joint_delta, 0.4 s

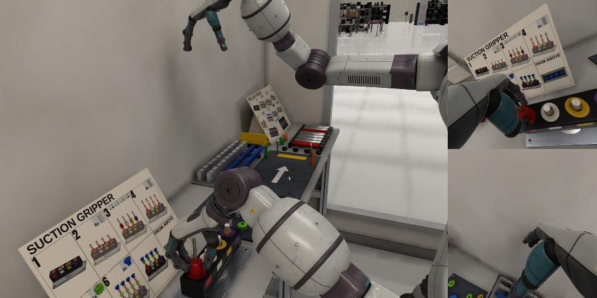R joints 97 11 -34 76 33 -111 31, 835 -53 584, 0 0 -100, 100 0 0, 119, tips 21 -14 152, 30 130 154, 6 130 155. L joints 22 41 3 114 28 -87 29, 625 455 113, -1 -2 -100, -95 -30 2, 30, tips 22 -33 153, 34 -83 155, 9 -83 154. Torso joints 543. Base. Camera 262 1032 670, 40 -84 -36, -91 -42 -4

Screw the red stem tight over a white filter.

R500500500501500499501500 L545440459505303355708494t500500500i500503500m500505500
